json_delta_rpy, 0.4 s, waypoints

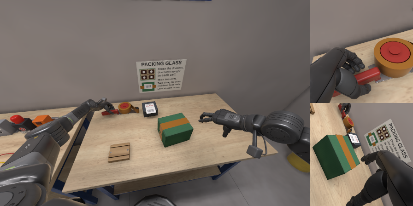R 432 -176 253, 34 4 -94, 45 87 20, 96, tips 15 -12 123, 24 106 124, 7 106 125, -10 40 66, -22 39 60. L 604 515 39, 20 -40 -89, -90 -44 0, 39, tips 15 -18 125, 20 -73 126, 4 -73 125, -12 -73 122, -27 -72 110. Base. Head 13 40. Camera 76 21 656, 74 18 -64, 23 -97 0

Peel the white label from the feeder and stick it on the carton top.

{"right": {"position": {"x": 0.0, "y": 0.1, "z": 0.0}, "thumb": {"thumb_x": 0.2, "thumb_y": 0.4, "thumb_z": -0.1}, "index": {"index_x": -0.2, "index_y": -0.7, "index_z": 0.1}, "middle": {"middle_x": 0.0, "middle_y": 0.2, "middle_z": 0.0}, "ring": {"ring_x": 0.0, "ring_y": 0.0, "ring_z": 0.1}, "little": {"little_x": 0.2, "little_y": 0.0, "little_z": 0.1}}, "left": {"position": {"x": 0.0, "y": -5.3, "z": 56.8}, "rotation": {"roll": 0.1, "pitch": -0.5, "yaw": -0.5}, "grip": 0.42, "thumb": {"thumb_x": 0.0, "thumb_y": -1.0, "thumb_z": -1.2}, "index": {"index_x": 1.0, "index_y": -2.0, "index_z": 0.0}, "middle": {"middle_x": 0.0, "middle_y": -1.9, "middle_z": 0.0}, "ring": {"ring_x": 0.0, "ring_y": -1.9, "ring_z": -0.1}, "little": {"little_x": -0.5, "little_y": -5.0, "little_z": 0.1}}, "base": {"forward": 0.0, "left": 0.1, "turn_left": 0.0}, "head": {"pan": -0.1, "tilt": 0.0}}
